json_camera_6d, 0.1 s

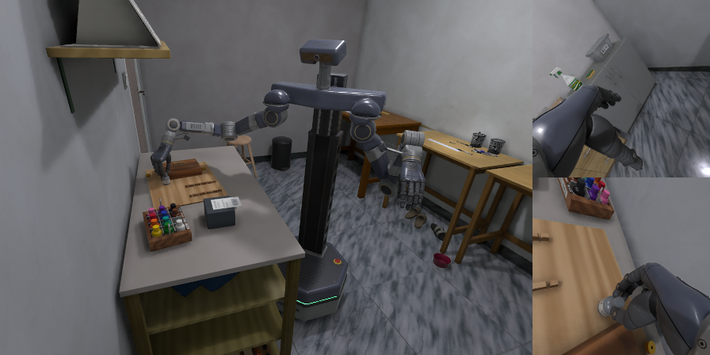R -497 -21 1410, -3 90 44, -36 40 -84, 14, tips 15 30 124, 24 59 125, 6 60 125, -10 40 65, -21 40 59. L 484 81 1028, -9 96 25, 28 -22 94, 96, tips 15 12 123, 21 -106 124, 4 -106 125, -13 -107 122, -28 -104 102. Base. Camera 680, 3 -90 -44
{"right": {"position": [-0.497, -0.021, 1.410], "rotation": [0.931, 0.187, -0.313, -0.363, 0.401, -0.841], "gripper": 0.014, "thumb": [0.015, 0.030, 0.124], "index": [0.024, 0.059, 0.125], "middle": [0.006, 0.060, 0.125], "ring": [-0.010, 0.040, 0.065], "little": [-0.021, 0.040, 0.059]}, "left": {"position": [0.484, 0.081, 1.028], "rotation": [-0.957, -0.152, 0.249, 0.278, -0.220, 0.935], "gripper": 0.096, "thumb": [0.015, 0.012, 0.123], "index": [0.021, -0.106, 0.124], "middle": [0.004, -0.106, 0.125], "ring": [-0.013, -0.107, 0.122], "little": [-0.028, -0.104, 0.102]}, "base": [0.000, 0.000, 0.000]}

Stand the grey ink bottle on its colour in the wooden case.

{"right": {"position": [-0.496, -0.025, 1.407], "rotation": [0.931, 0.187, -0.313, -0.363, 0.400, -0.841], "gripper": 0.000, "thumb": [0.016, 0.044, 0.120], "index": [0.022, 0.053, 0.123], "middle": [0.005, 0.053, 0.122], "ring": [-0.010, 0.040, 0.063], "little": [-0.021, 0.040, 0.056]}, "left": {"position": [0.484, 0.081, 1.028], "rotation": [-0.957, -0.152, 0.249, 0.278, -0.220, 0.935], "gripper": 0.096, "thumb": [0.015, 0.012, 0.123], "index": [0.021, -0.106, 0.124], "middle": [0.004, -0.106, 0.125], "ring": [-0.013, -0.107, 0.122], "little": [-0.028, -0.104, 0.102]}, "base": [0.000, 0.000, 0.000]}
